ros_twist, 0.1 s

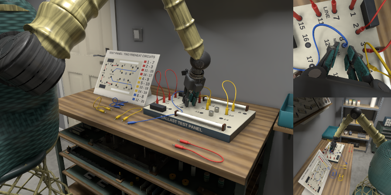R 759 -233 64, 18 32 -93, 88 -48 1, 26. Base. Camera -119 -817 441, 67 67 -33, 70 -71 -2

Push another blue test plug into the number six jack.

twist: {linear: {x: 0.000, y: -0.005, z: 0.018}, angular: {x: 0.00, y: 0.00, z: 0.00}}
gripper: {position: 0.026}
cmd_vel: {linear: {x: 0.000, y: 0.000}, angular: {z: 0.00}}
